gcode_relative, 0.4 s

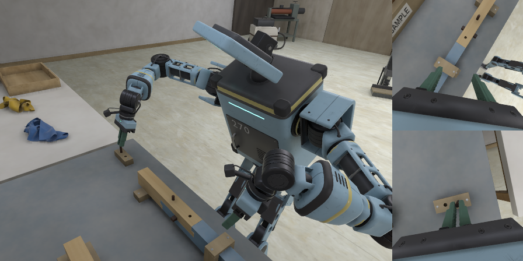R 475 -419 78, 31 -1 -95, -3 -100 0, 8. L 462 243 186, 14 -39 -91, -94 -34 0, 70. Base. Camera 884 564 742, -57 -65 -50, -77 64 4

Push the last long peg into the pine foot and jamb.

T1 G91 G1 X0.1 Y1.5 Z24.4 A0.0 B0.0 C0.0 S0.4
